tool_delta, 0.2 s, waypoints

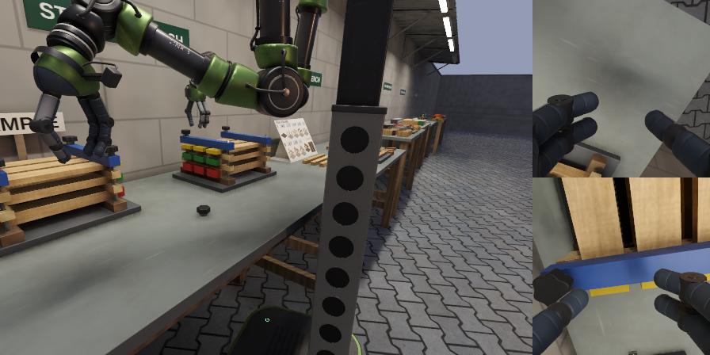R -277 114 1145, 0 100 0, 77 0 -64, 53, tips 0 -36 146, 12 34 146, -12 34 147. L -301 95 450, 0 100 0, -25 0 -97, 37, tips 0 28 145, 12 -26 146, -12 -27 147. Base. Camera 354, 1 28 96, 100 -4 0

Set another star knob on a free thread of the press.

R447527523501499512501t500499500i500500500m500500500 L500500500500500500501t500500500i500501500m500500500 B500500500
